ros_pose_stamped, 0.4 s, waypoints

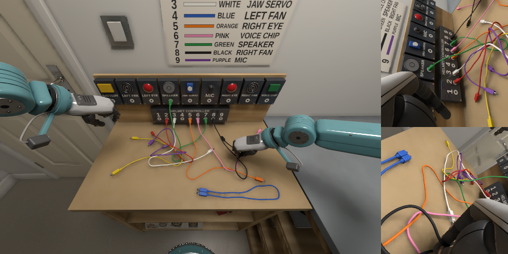R 462 -192 38, 17 -4 -98, 25 97 0, 0, tips 12 44 124, 17 50 125, 5 36 71. L 490 267 197, 35 24 -91, -58 81 -1, 11, tips 14 -29 124, 15 -65 125, 6 -43 74. Base. Head 0 46. Camera 177 0 494, 70 0 -72, 0 -100 0
right_pose: {position: {x: 0.4624, y: -0.1920, z: 0.0384}, orientation: {x: 0.127, y: 0.988, z: -0.010, w: 0.087}}
right_gripper: {position: 0.0000}
right_thumb: {thumb_x: 0.0118, thumb_y: 0.0436, thumb_z: 0.1239}
right_index: {index_x: 0.0174, index_y: 0.0502, index_z: 0.1253}
right_middle: {middle_x: 0.0054, middle_y: 0.0364, middle_z: 0.0714}
left_pose: {position: {x: 0.4904, y: 0.2669, z: 0.1973}, orientation: {x: -0.299, y: 0.929, z: 0.064, w: 0.208}}
left_gripper: {position: 0.0106}
left_thumb: {thumb_x: 0.0145, thumb_y: -0.0286, thumb_z: 0.1239}
left_index: {index_x: 0.0152, index_y: -0.0654, index_z: 0.1254}
left_middle: {middle_x: 0.0065, middle_y: -0.0430, middle_z: 0.0743}
base: {forward: 0.0000, left: 0.0000, turn_left: 0.000}
head: {pan: 0.000, tilt: 0.801}

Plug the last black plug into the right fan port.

right_pose: {position: {x: 0.4650, y: -0.2299, z: 0.0360}, orientation: {x: -0.013, y: 0.996, z: -0.002, w: 0.089}}
right_thumb: {thumb_x: 0.0187, thumb_y: 0.0712, thumb_z: 0.1109}
right_index: {index_x: 0.0211, index_y: 0.0258, index_z: 0.1129}
right_middle: {middle_x: 0.0055, middle_y: 0.0358, middle_z: 0.0721}
left_pose: {position: {x: 0.4902, y: 0.2676, z: 0.1971}, orientation: {x: -0.299, y: 0.929, z: 0.064, w: 0.208}}
left_thumb: {thumb_x: 0.0146, thumb_y: -0.0279, thumb_z: 0.1239}
left_index: {index_x: 0.0148, index_y: -0.0655, index_z: 0.1253}
left_middle: {middle_x: 0.0064, middle_y: -0.0426, middle_z: 0.0738}
base: {forward: -0.0003, left: -0.0004, turn_left: 0.000}
head: {pan: 0.002, tilt: 0.801}
